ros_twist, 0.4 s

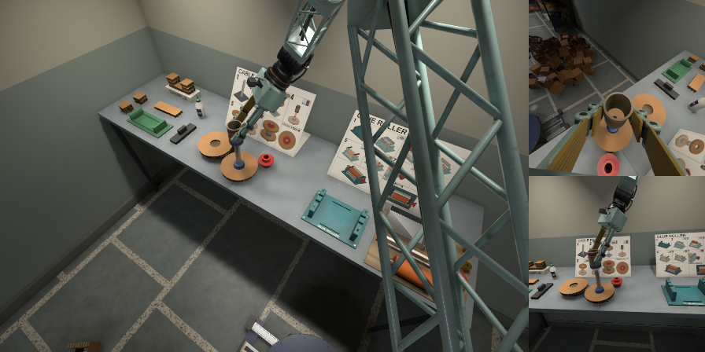R 556 717 237, -43 43 -79, 71 71 0, 57. Base. Camera 42 251 864, 50 33 -80, 55 -84 0

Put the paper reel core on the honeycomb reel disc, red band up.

twist: {linear: {x: -0.002, y: -0.002, z: -0.125}, angular: {x: 0.00, y: 0.00, z: 0.00}}
gripper: {position: 0.055}
cmd_vel: {linear: {x: 0.000, y: 0.000}, angular: {z: 0.000}}
